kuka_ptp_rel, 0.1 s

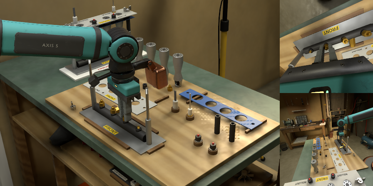R joints 7 0 104 0 76 -13, 645 -72 920, 0 0 -100, -10 100 0, 15. Camera 218 -1101 1608, 37 79 -48, 89 -44 -5

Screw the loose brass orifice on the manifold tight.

PTP_REL {A1 0.00, A2 0.00, A3 0.01, A4 -0.01, A5 -0.03, A6 -11.31}
GRIP(25.5)
